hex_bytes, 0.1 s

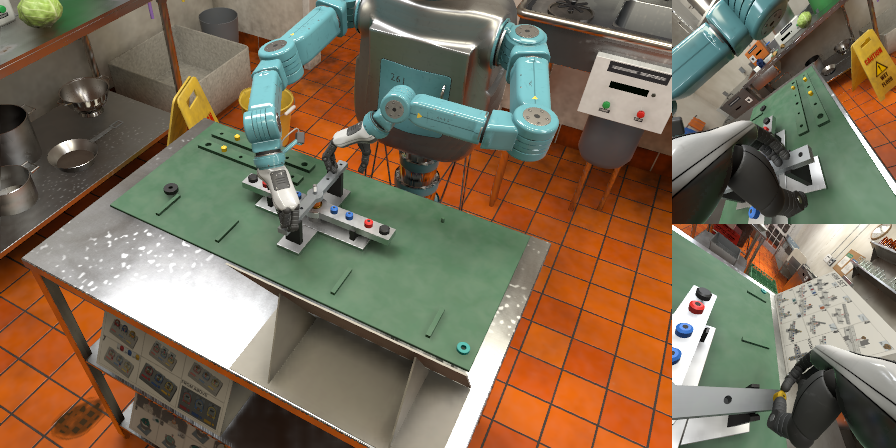R -99 879 900, -6 100 0, 40 3 -92, 4, tips 18 33 107, 19 57 108, 6 46 62. L 40 870 1093, -1 100 0, 99 1 -12, 48, tips 15 -15 124, 21 -78 125, 4 -79 125. Base. Camera 978, 1 70 72, 100 -1 0

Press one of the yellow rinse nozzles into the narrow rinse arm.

800800807800800800F718007E08137FA8268138008007F1800800800800800800808800800800800800800800800800800800800
